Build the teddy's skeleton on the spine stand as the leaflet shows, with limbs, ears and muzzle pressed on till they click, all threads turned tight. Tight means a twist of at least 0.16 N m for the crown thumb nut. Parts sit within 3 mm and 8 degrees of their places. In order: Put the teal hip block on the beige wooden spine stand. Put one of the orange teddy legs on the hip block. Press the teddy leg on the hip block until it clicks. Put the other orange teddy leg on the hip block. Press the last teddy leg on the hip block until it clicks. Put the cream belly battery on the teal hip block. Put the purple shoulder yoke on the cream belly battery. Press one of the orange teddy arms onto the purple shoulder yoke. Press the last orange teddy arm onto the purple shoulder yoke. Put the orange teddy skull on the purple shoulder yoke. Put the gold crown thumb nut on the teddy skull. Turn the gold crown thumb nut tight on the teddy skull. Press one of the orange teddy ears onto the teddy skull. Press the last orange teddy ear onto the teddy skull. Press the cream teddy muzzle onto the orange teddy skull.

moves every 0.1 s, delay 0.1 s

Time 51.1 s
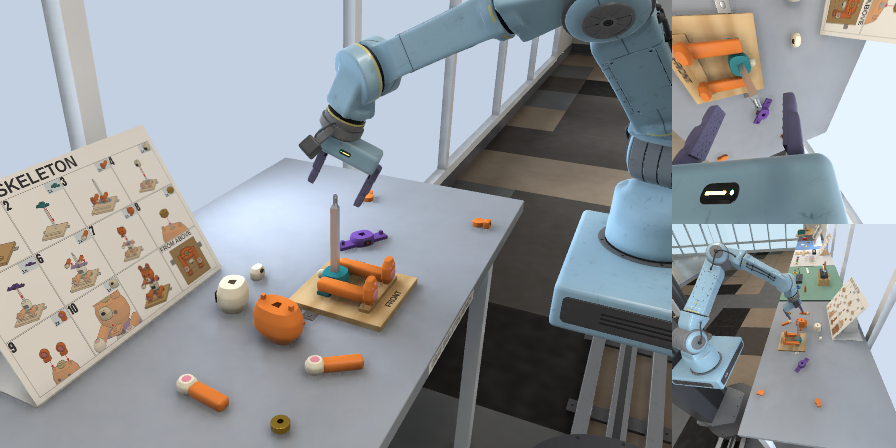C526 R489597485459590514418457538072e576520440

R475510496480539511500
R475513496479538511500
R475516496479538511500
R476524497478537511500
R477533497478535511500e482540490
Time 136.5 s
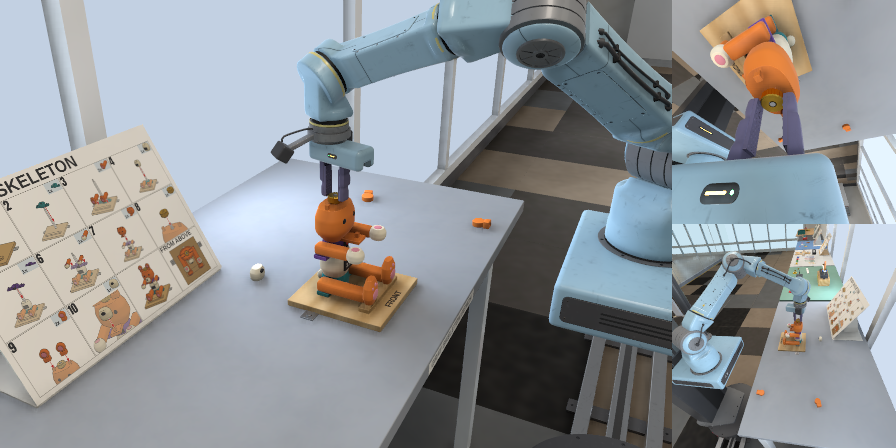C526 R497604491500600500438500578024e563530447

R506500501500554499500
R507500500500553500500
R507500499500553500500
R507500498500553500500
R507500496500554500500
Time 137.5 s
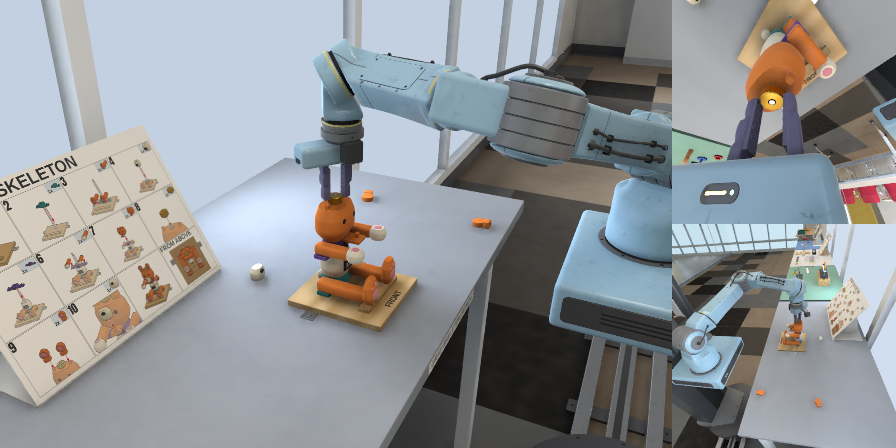C526 R503604490499600500594501533025e559558431

R500501500500506500500
hold
hold
R500501501500501500510
R500501501500501500508
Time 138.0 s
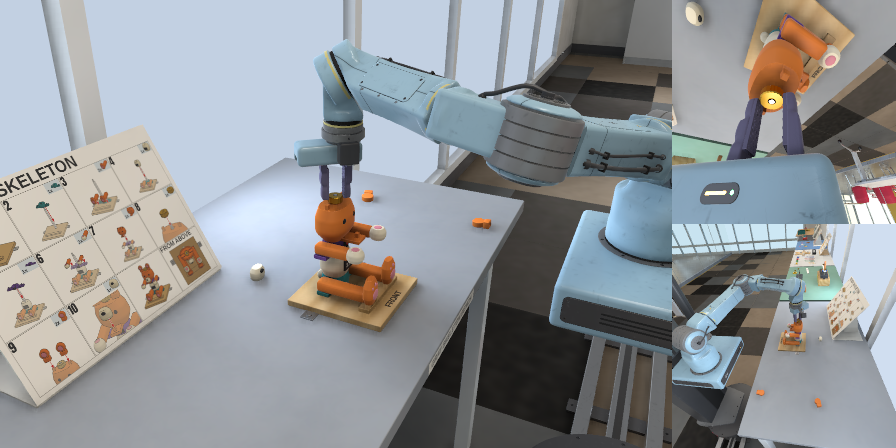C526 R503604489499600500597501524025e559559430

hold
hold
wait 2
R501495500e499503500
R502490500e500500500
R502486500e499499501
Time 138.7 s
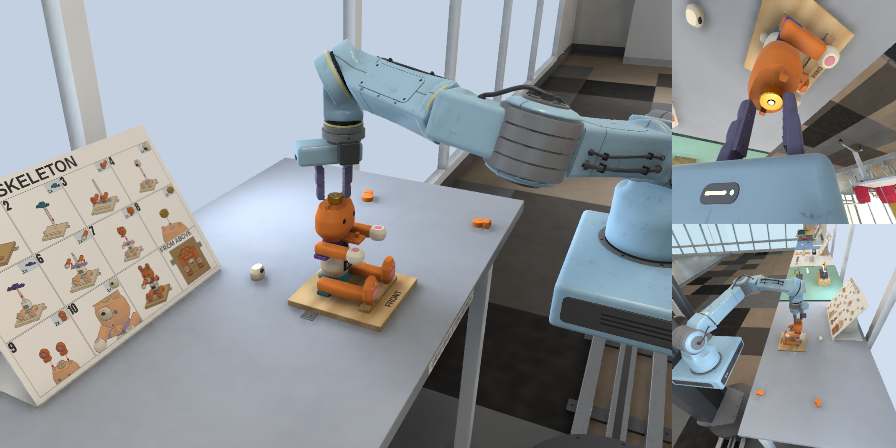C526 R503603490500600500597500523033e559560430

R501485500e498500502
R500491501e498501502
Re499501501
R500499500
hold
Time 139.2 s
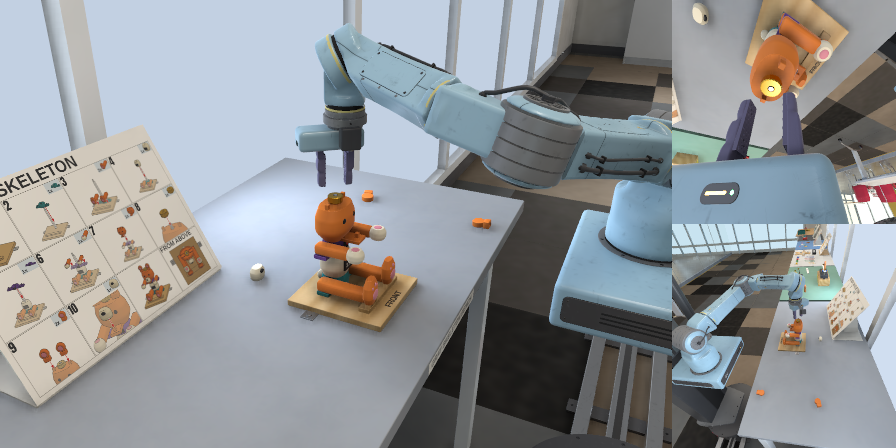C526 R503598490499600500597501523033e559560431

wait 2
R500498500
R500491500e500491500
R500483500e500483500
R500479500e500479500
R500481500e500480500
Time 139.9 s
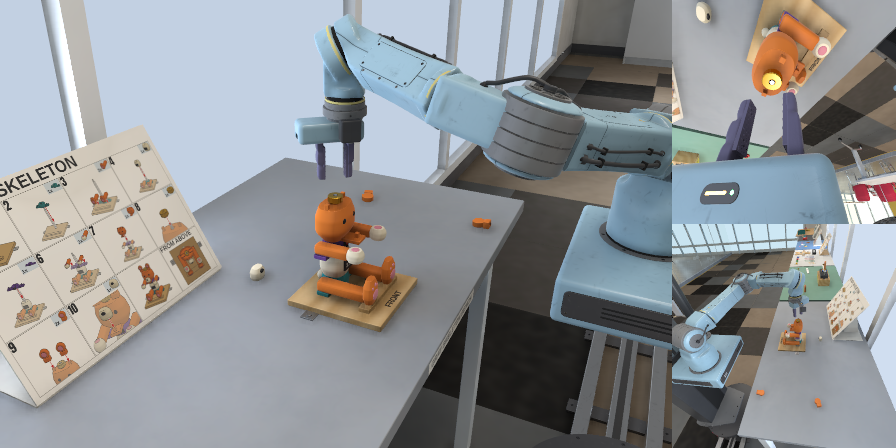C526 R503592490499600500597501523033e559554431

R500486500e499485500
Re499494500
hold
hold
hold
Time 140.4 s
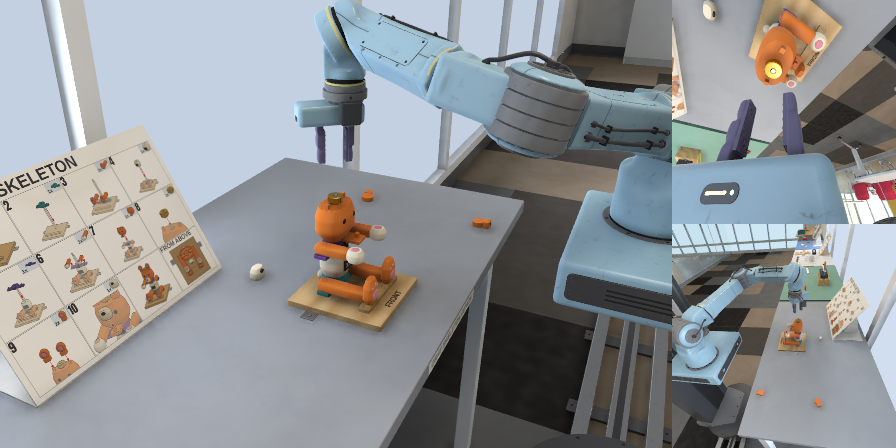C526 R503588490500600500597500523033e558550431

hold
R503499503499495498511
R507499507498488497500
R512499513497479496500
R516499517495469494500
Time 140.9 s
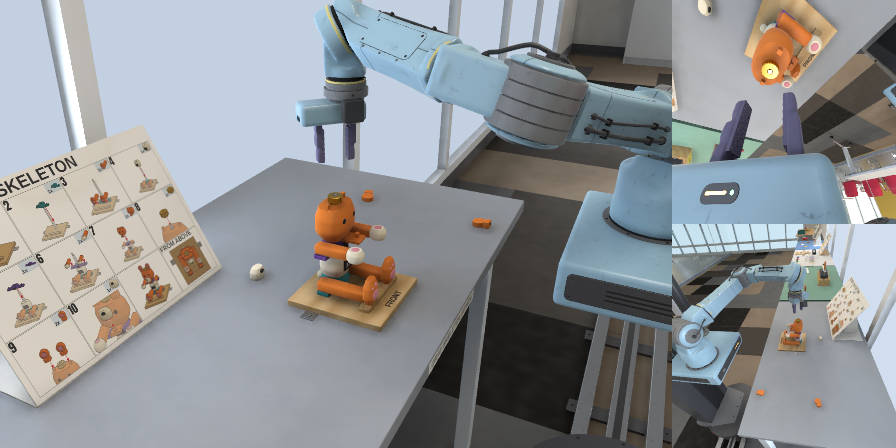C526 R505587492503600498594498535044e559544433

R520500522492461493500
R523503525490458493500
R525508526488456494500
R525512526485455494500
R524515526484456495500
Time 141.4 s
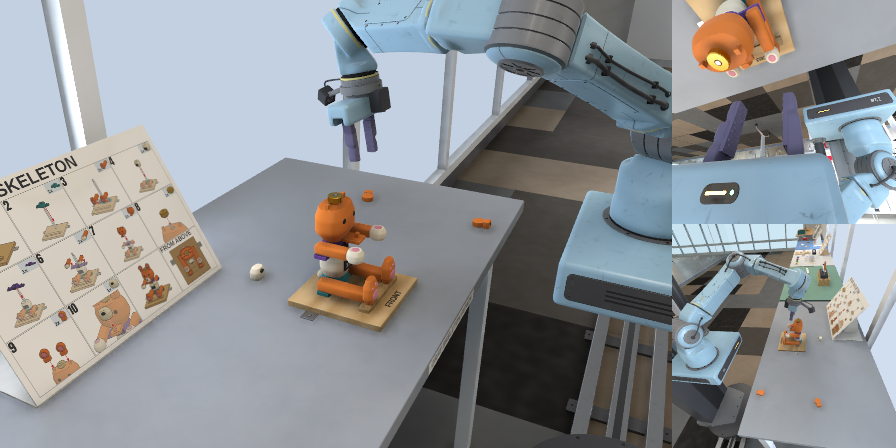C526 R518590504520597488542502591044e558523450

R523519526483458496500
R524522525481458497500
R524524526479458498500
R524524525477460499500e490498545
R524525526476461500500
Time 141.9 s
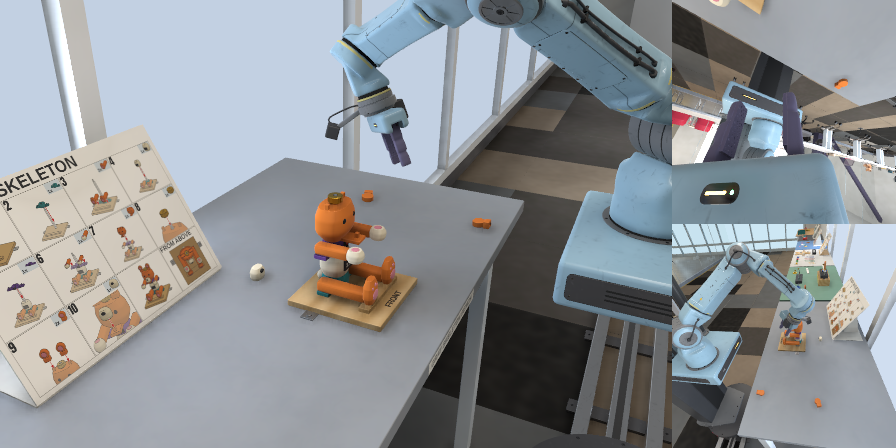C526 R531602518539590478467536587044e555517474

R523525526475462501500
R523524526473463501500
R523524525472464502500
R524525526470465503500
R524525526469466504500
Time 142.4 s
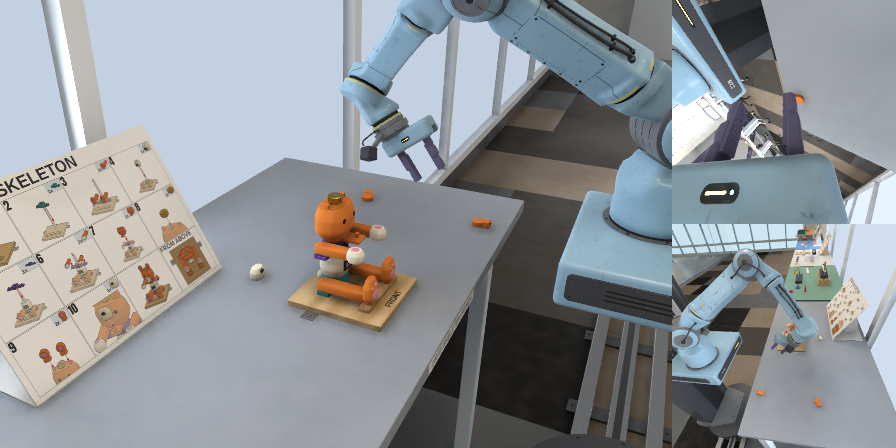C526 R544615531555577469424562520044e551521502

R523525526468467505500
R523526524467469505500
R523527525466471505500
R522526525466474506500
R521524523468476507500
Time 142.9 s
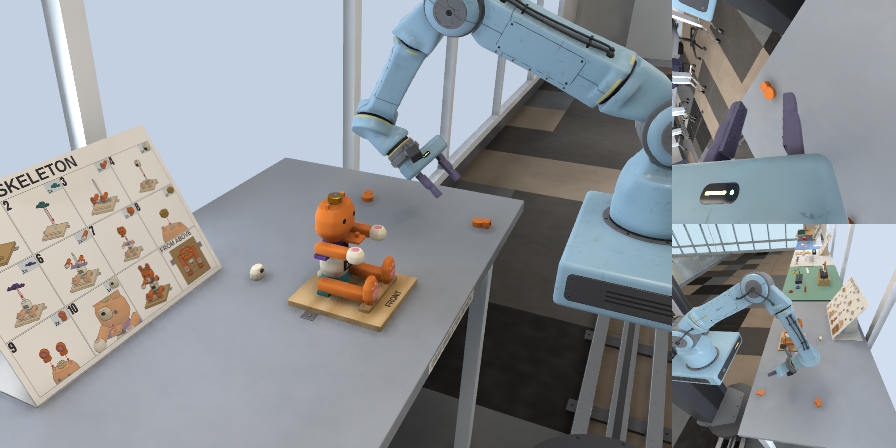C526 R557629545569561461431540440044e552534529

R520523519471480506500
R518521514476485505500
R515516507485490503500
R513510501493495502500
R507505498
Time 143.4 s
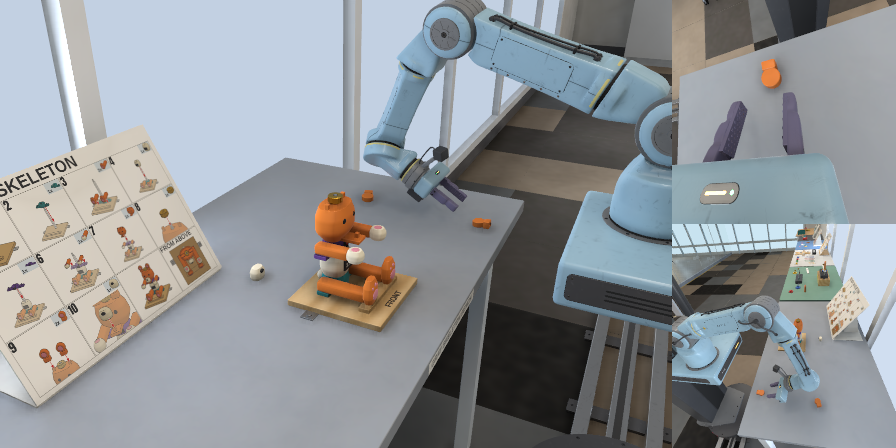C526 R567640553575550458451501413044e555544543

hold
R500500500500500500500
hold
hold
R504503497
R509507494e497502496
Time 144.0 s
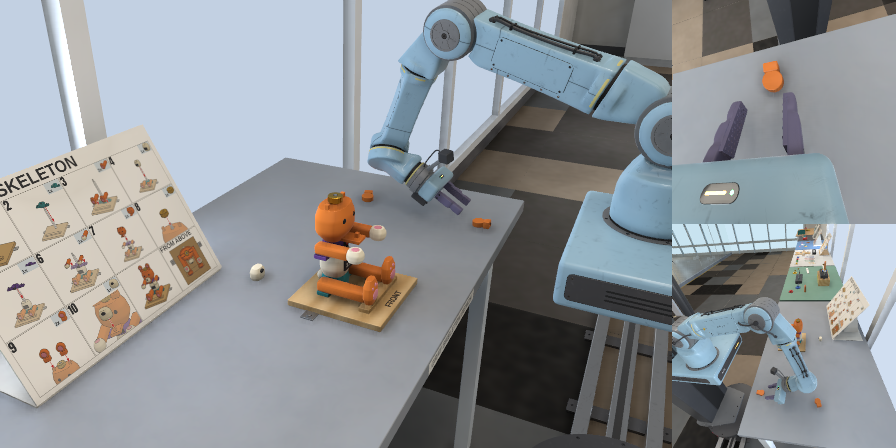C526 R568641552575550458451500413044e555544543

R515511491
R518513489
R516510493
R511506498
hold
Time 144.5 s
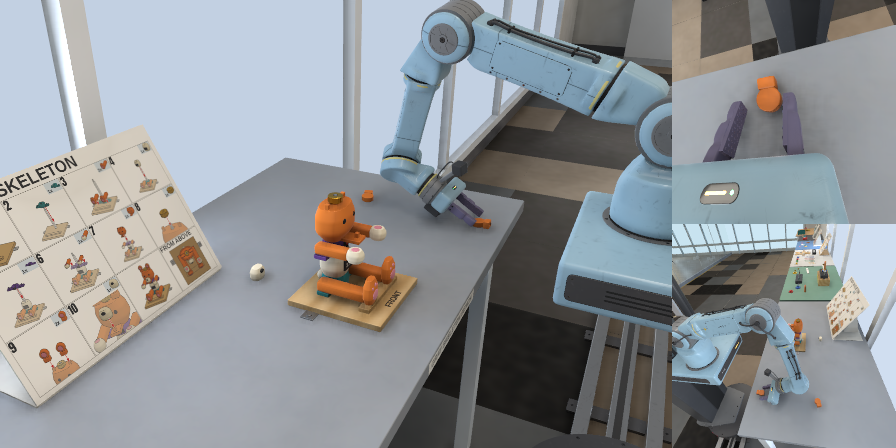C526 R576646548575550458451500413044e554545542

hold
R500500500500500500473
hold
hold
hold
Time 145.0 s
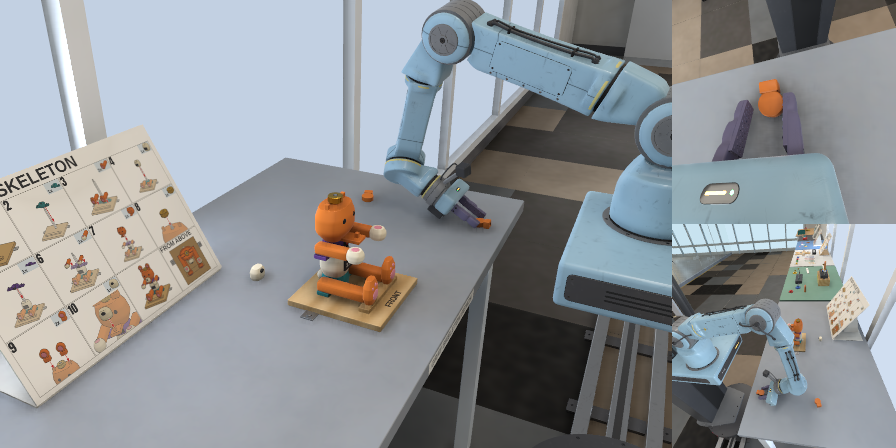C526 R577647548575550458451500413027e555545543

hold
hold
hold
hold
R500494500
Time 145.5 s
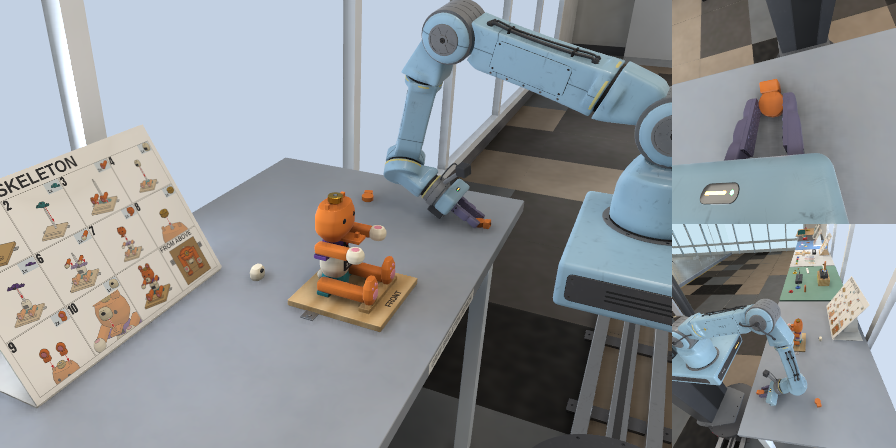C526 R577647548575550458451500413026e555545543

R499487499501500500500
R495481496505502498500
R490477492510506496500
R482475485516511494500
R475475480522515492500
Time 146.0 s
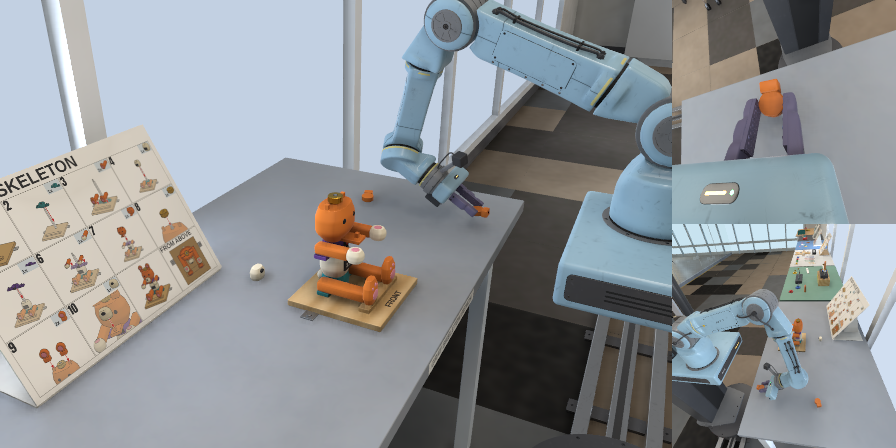C526 R572636545574553458444515419026e554536535

R471474476526518490500
R469473475528520490500
R466472473530522490500
R466473472530523490500
R466474472529523490500
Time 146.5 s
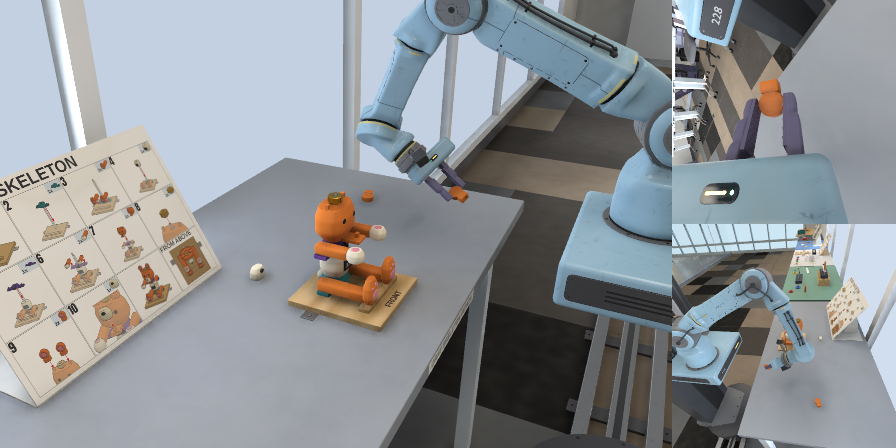C526 R555622531570560461428561466026e550526511

R466474473529524490500
R466475473528525490500
R467475473528526491500
R467475472528526491500
R466475472528526491500e499503461
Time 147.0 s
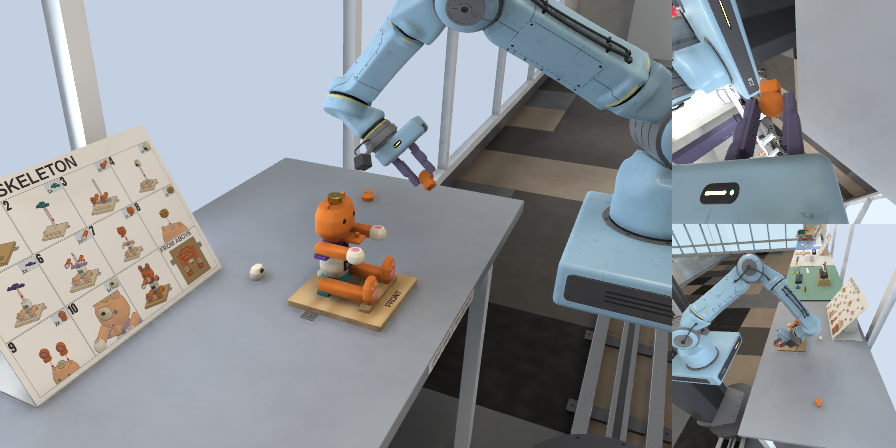C526 R536607516564568465442573536026e550522489

R467477473526527492500e499506464
R467478473526528492500
R465479472527529492500
R465482472526529492500
R465486472526531492500
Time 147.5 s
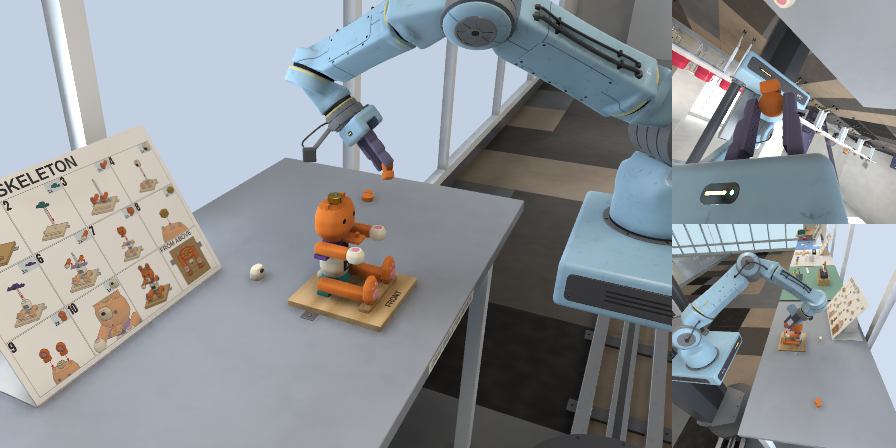C526 R517595501558575469487547587026e549527472

R465491472526532493500
R466496473524530494500
R469499475522528494500e494518494
R476504481517522495500e495512501
R483508488511516497500e495511502
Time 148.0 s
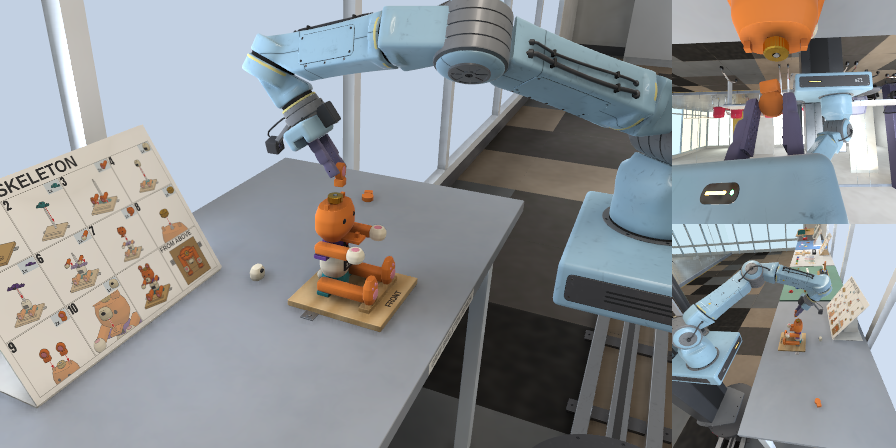C526 R500593487553581473539505592026e546537466

R491512494506509499500e496511499
R497513499e498508498
R499508500e499504499
R499503501500500500500e500502500
R500501501
